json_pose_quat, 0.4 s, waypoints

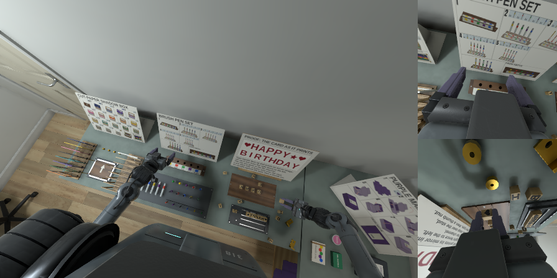R 234 -463 62, 14 49 -86, -99 8 -11, 23. L 312 300 229, 67 0 -74, 0 -100 0, 94. Base. Camera 210 14 1005, 30 8 -95, 26 -97 0
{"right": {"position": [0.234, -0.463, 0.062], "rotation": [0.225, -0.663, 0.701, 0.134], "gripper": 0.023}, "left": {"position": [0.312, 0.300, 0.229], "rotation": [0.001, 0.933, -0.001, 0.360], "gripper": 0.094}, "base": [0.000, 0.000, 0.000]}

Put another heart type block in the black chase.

{"right": {"position": [0.192, -0.462, 0.079], "rotation": [0.200, -0.761, 0.616, -0.032], "gripper": 0.015}, "left": {"rotation": [0.000, 0.933, -0.001, 0.360]}}
